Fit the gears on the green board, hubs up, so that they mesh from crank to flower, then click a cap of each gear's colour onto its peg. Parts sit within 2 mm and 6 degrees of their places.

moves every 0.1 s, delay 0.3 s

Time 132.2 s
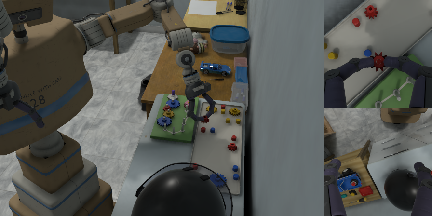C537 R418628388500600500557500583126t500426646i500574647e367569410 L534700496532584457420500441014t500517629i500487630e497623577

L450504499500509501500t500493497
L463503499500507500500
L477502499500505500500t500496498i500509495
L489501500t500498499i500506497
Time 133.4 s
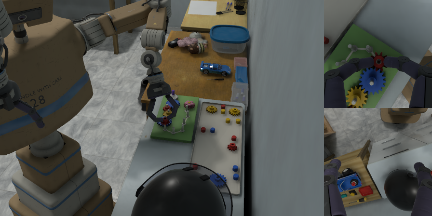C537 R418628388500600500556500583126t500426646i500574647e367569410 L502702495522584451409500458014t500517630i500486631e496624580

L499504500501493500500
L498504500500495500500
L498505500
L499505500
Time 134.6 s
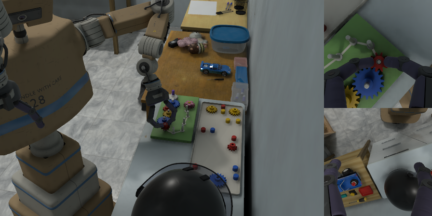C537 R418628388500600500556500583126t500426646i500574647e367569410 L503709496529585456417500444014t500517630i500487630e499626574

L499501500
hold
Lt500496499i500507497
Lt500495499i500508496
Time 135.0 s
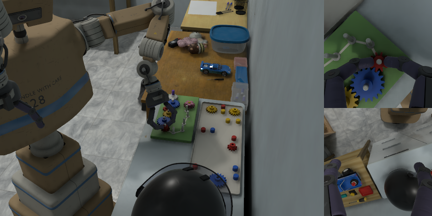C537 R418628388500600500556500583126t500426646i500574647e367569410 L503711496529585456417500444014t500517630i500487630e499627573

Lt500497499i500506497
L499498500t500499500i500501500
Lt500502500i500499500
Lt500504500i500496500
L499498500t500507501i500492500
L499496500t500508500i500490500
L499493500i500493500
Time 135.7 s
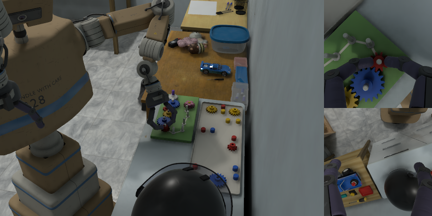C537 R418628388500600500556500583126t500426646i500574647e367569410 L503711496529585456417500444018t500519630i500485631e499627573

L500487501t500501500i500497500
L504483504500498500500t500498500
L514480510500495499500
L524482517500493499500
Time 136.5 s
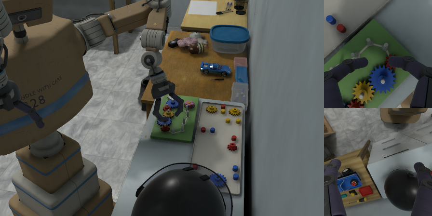C537 R418628388500600500556500583126t500426646i500574647e367569410 L513702503534585459423500437031t500524630i500476631e495626583

L547504532501487499500
L546509532500487499500
L543514530500487499500
L537516526501489499500
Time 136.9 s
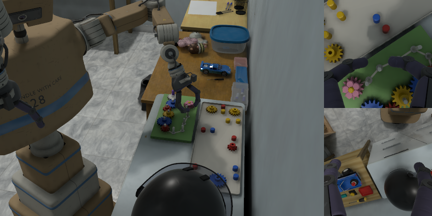C537 R418628388500600500556500583126t500426646i500574647e367569410 L534703517540585466436500424031t500524630i500476631e490630591

L526514519501492499500
L515508511500495499500
L505503504
L500499501
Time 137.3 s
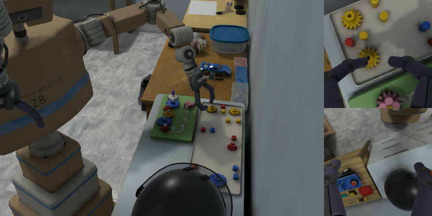C537 R418628388500600500556500583126t500426646i500574647e366569410 L550710528545585473448500415031t500524630i500476631e490633591

hold
L499498499
L499500499t500495500i500505500
L499504500
L499506501i500505500
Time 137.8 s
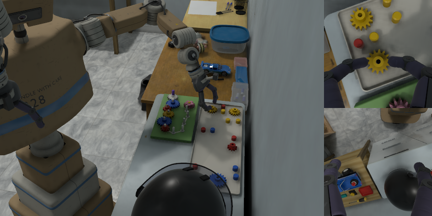C537 R418628388500600500556500583126t500426646i500574647e366569410 L551711529546585473450500414031t500524630i500476631e490633591

L499506501501500499500t500498500i500505500
L499503500t500498500i500505500
L498501499t500497500i500505500
L498500500t500497500i500505500
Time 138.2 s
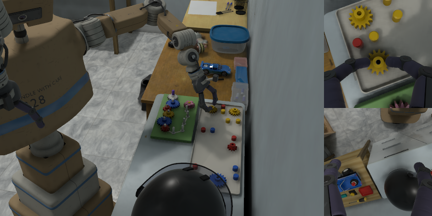C537 R418628388500600500556500583126t500426646i500574647e367569410 L552713530546585473450500414022t500520630i500481631e491634591

L499501500t500499500i500500499
Lt500499499i500504498
Lt500497498i500508496
Lt500494497i500512494
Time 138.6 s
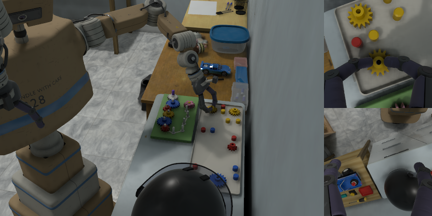C537 R418628388500600500556500583126t500426646i500574647e367569410 L552714529547584474450501414015t500517630i500486631e491634591

hold
Lt500493498i500511495
L498499500
L496496499
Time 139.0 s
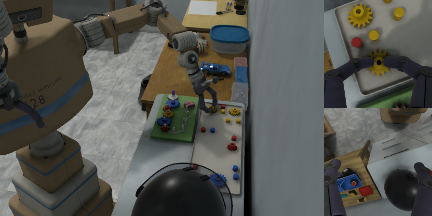C537 R418628388500600500556500583126t500426646i500574647e367569410 L552714529547585474450501414013t500517628i500487630e491634590

L492491495
L485483487t500495498i500510495
L473475476t500498499i500506497e505487491
L463472467500501500500e509482484
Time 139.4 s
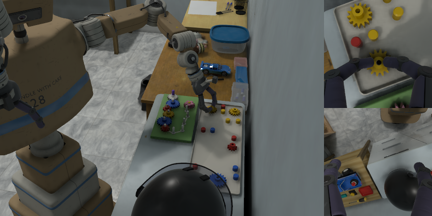C537 R418628388500600500556500583126t500426646i500574647e367569410 L551714529546585474450501414013t500516629i500487630e491634591

L457475461
L454480457t500496498i500507496
L453488456500501501500t500495498i500509496
L454495457t500494497i500510495e518480443
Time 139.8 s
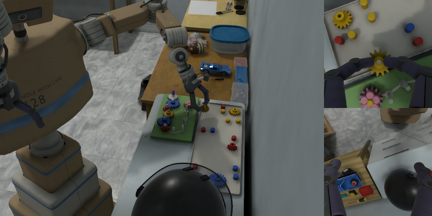C537 R418628388500600500556500583126t500426646i500574647e366569409 L537703516547584473449501414013t500517629i500487630e494628585

L455502460500501500500t500496498i500507496e515482438
L461504466500501500500t500497499i500505498e509485440
L472503476
L483502486
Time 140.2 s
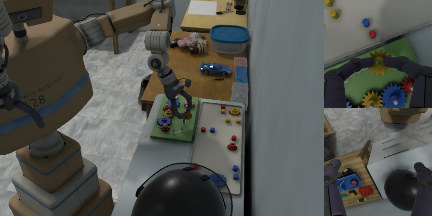C537 R418628388500600500556500583126t500426646i500574647e367569409 L518701498546584473448501415013t500517629i500487630e501619563

L492500494i500505497
L497499499
hold
hold
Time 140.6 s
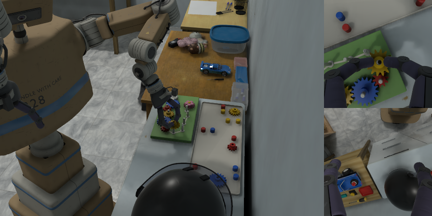C537 R418628388500600500556500583126t500426646i500574647e366569410 L511703491546585473447501415013t500517630i500487631e502617549

hold
hold
L500499501
hold
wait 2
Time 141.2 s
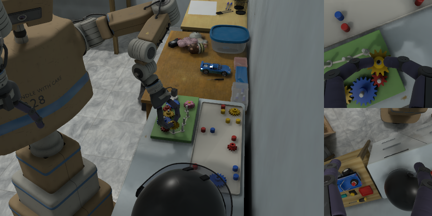C537 R418628388500600500556500583126t500426646i500574647e366569410 L510703491545585473447501415013t500517630i500487631e502617550

hold
L499500500500499500500
L499501501500498500500
L499503501500497500500
L499504500
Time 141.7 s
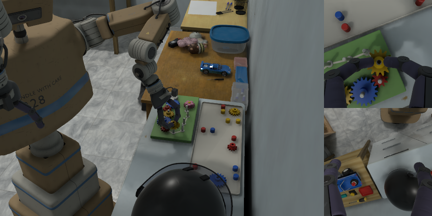C537 R418628388500600500556500583126t500426646i500574647e366569410 L511703491546585473448501415013t500517630i500487631e502617549

L499504500
L499504500
L498504500
L498504500
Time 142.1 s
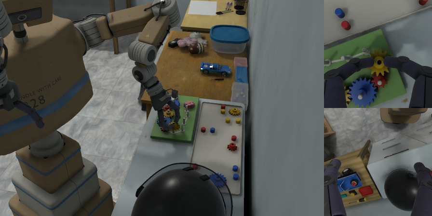C537 R418628388500600500556500583126t500426646i500574647e366569410 L511705491546585474450501413013t500517630i500487631e502618548

L499504500
L499505501
L499505501
L499504500
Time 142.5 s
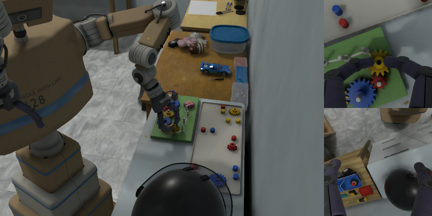C537 R418628388500600500556500583126t500426646i500574647e366569410 L511707491546585474450501413013t500517630i500487631e503620547

L499504500
L498504500
L498503501
L499500500
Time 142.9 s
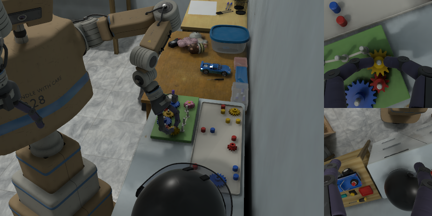C537 R418628388500600500556500583126t500426646i500574647e366569410 L511710491546585474450501413013t500517630i500487631e503622547

hold
hold
hold
Lt500498499i500503498
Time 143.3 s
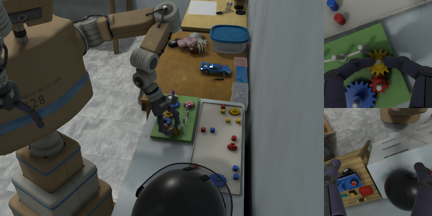C537 R418628388500600500556500583126t500426646i500574647e366569410 L511711491546585474450501413013t500517630i500487630e503623547

L499498501t500499500i500501500
L499497501t500502500i500498500
Lt500504500i500497500
L499497500t500508500i500491500
L499495500500499500500t500507500
L500489500t500503500i500494500
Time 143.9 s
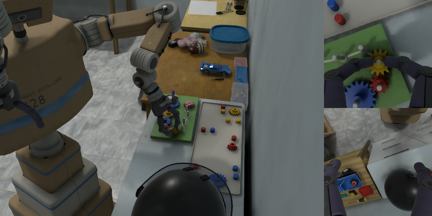C537 R418628388500600500556500583126t500426646i500574647e366569410 L511711491546585474450501413017t500518630i500485631e503623547

L503483498500499500500
L513480495500496499500
L524482491500492499500
L536488487500489500500
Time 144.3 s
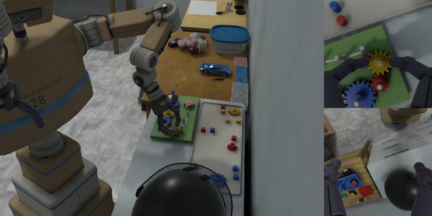C537 R418628388500600500556500583126t500426646i500574647e366569410 L511708491546585474451500413031t500525630i500477631e503620547

L546494483500487500500e499499484
L550497483500485500500
L551498482499485499500
L551503482499485499500
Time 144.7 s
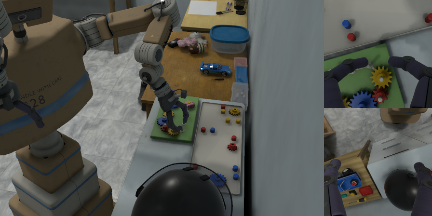C537 R418628388500600500556500583126t500426646i500574647e366569409 L523702487549585480462501408031t500524630i500477631e502618544

L550508482499485499500
L548513483500486499500
L542517485500488499500
L532515489500491498500
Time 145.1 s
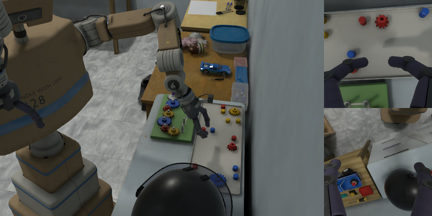C537 R418628388500600500556500583126t500426646i500574647e366569410 L543703480552585490480500402031t500524630i500477631e502620536

L519509493499494498500
L508503498
hold
hold
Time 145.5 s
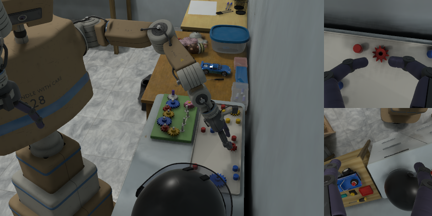C537 R418628387500600500556500583126t500426646i500574647e366569410 L562710474553585500499501400031t500524630i500477631e498631517

hold
hold
hold
hold
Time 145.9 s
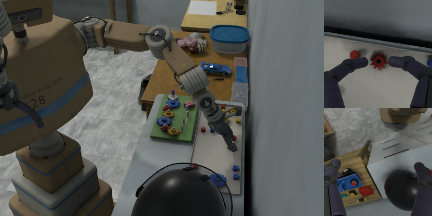C537 R418628388500600500556500583126t500426646i500574647e366569410 L563711474553585500500500400031t500524630i500477631e498632516

L499499502
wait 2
L498499501
hold
L498501501500498500500t500494500i500505500
L499505501500496500500
L499507501500495501500i500505500
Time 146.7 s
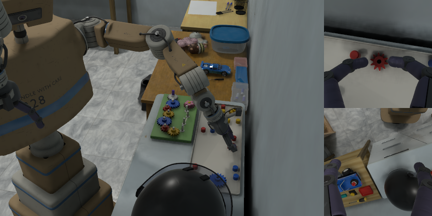C537 R418628388500600500556500583126t500426646i500574647e366569410 L563711474553585500500500400031t500524630i500477631e498632516

L498505500500496500500t500497500i500505500
L498503501i500505500
L498501501500499500500t500498500i500505500
L499500502t500500501i500505500
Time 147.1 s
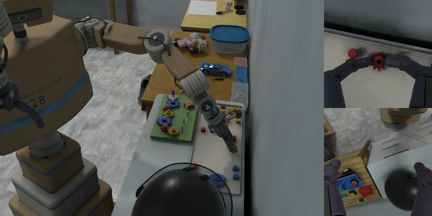C537 R418628388500600500556500583126t500426646i500574647e366569410 L563714474553585503506500400019t500518630i500482631e496635513

L499500502t500500499i500503498
Lt500496497i500507495
Lt500493496i500511493
hold
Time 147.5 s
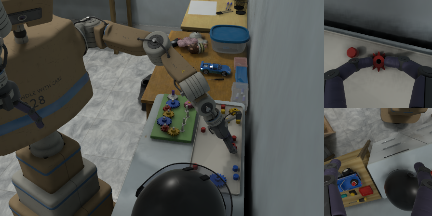C537 R417628388500600500556500583126t500426646i500574647e366569410 L563714474553585504507500400016t500518630i500486631e496635512

Lt500492497i500512494
hold
L498498501
L495495503t500492496
L490489506
L480481511500498500500
L468474516500496500500
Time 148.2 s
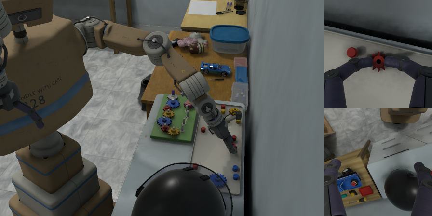C537 R418628388500600500556500583126t500426646i500574647e366569410 L563714474553585504507500400015t500517630i500485631e496636512

L458472520500496500500
L453476523500496500500e502470520
L450482525500495500500e496465512
L449490526501494501500e492468503
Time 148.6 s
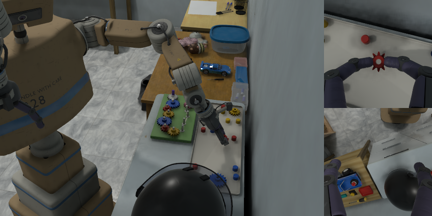C537 R417628388500600500556500583126t500426646i500574647e366569410 L551705479553585505510499401015t500517630i500485631e500626523

L451498524501494501500e489473495
L454502523501495501500e488477491
L462503520501496501500e490484491
L475503514501497501500
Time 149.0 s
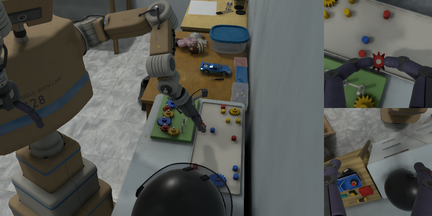C537 R417628388500600500557500583126t500426646i500574647e366569409 L531701489553584508517499401015t500517630i500485631e497612526

L485502508501498501500
L493500503
hold
hold
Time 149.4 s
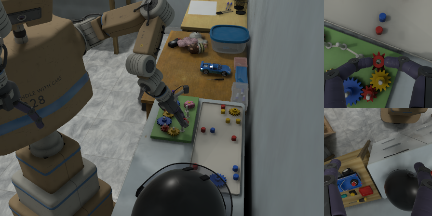C537 R417628388500600500556500583126t500426646i500574647e366569410 L520702495553584510521499402015t500517630i500485631e495608524

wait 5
L500499500
L500500500
L500502500
L500504501
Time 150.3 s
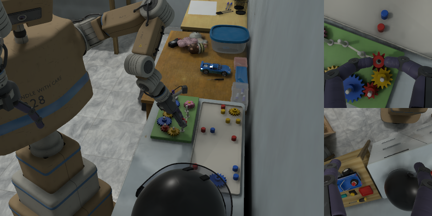C537 R418628388500600500556500583126t500426646i500574647e366569409 L519702495552585511521500402015t500517630i500485631e494608524

L500504501
L499504501
L499505501
L499505501
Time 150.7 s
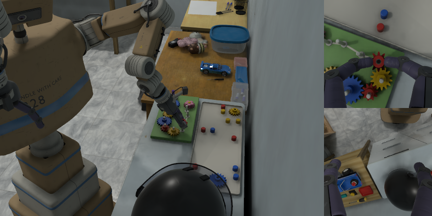C537 R418628388500600500556500583126t500426646i500574647e366569409 L519704495552585511521500402015t500517630i500485631e495609523

L499504500
L499504500
L499505500
L499505501
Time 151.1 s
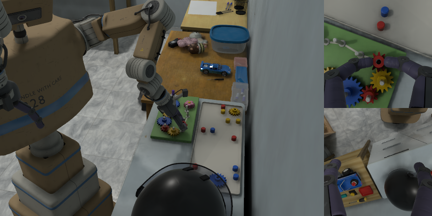C537 R418628388500600500556500583126t500426646i500574647e366569409 L519706495552585511521500402015t500517630i500485631e495611523

L499505501
L499505501
L499504500
L499503500
